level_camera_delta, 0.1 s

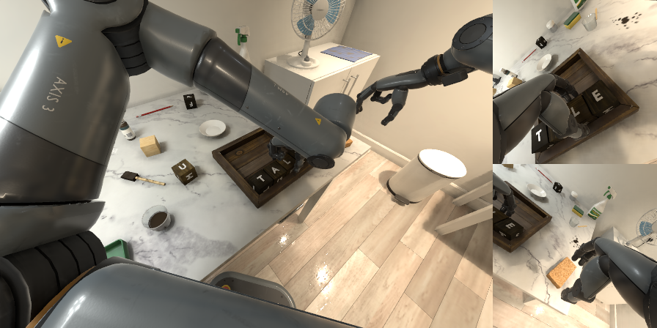R 380 282 437, 0 100 -1, -60 1 80, 64, tips 17 7 124, 27 87 125, 6 87 125, -13 40 67. L 124 384 339, 8 99 -9, 61 -12 -78, 64, tips 17 -6 124, 27 -87 125, 6 -87 125, -13 -40 67. Base. Head 13 50. Camera 441, 0 76 65, 100 0 0

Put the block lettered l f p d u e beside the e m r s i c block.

R500500500500500500499t500500500i500500500m500500500r500500500 L497457502500500500501t500500500i500500500m500500500r500500500 B500500500
